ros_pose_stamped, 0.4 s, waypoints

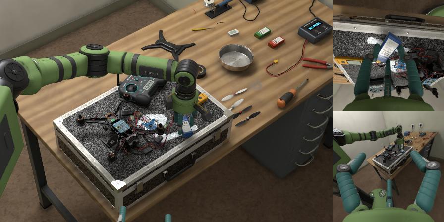R 494 -95 1187, -14 99 -7, 94 16 30, 102. L 517 452 905, 0 0 -100, -12 -99 0, 46. Camera 621 -748 2250, -9 68 -73, 99 17 3
right_pose: {position: {x: 0.4937, y: -0.0946, z: 1.1871}, orientation: {x: -0.389, y: -0.619, z: -0.520, w: 0.441}}
right_gripper: {position: 0.1020}
left_pose: {position: {x: 0.5167, y: 0.4520, z: 0.9050}, orientation: {x: -0.998, y: 0.061, z: 0.001, w: 0.001}}
left_gripper: {position: 0.0461}

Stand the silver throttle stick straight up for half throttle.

right_pose: {position: {x: 0.4936, y: -0.0946, z: 1.1872}, orientation: {x: -0.389, y: -0.619, z: -0.520, w: 0.441}}
left_pose: {position: {x: 0.5079, y: 0.4575, z: 0.8870}, orientation: {x: -0.973, y: 0.232, z: 0.001, w: 0.001}}
left_gripper: {position: 0.0394}
